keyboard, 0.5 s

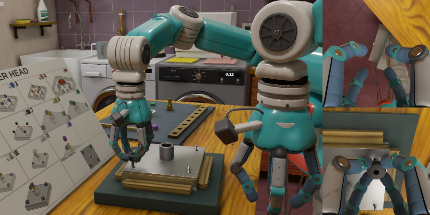R -63 292 674, 0 100 0, -55 0 83, 18, tips 0 -16 122, 16 0 122, 0 16 121, -16 0 122. L 146 237 404, -1 100 0, -96 -1 27, 38, tips 0 25 123, 25 0 123, 0 -26 123, -25 0 123. Base. Camera 383, 0 27 96, 100 1 0

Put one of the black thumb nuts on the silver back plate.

R> f11 x15
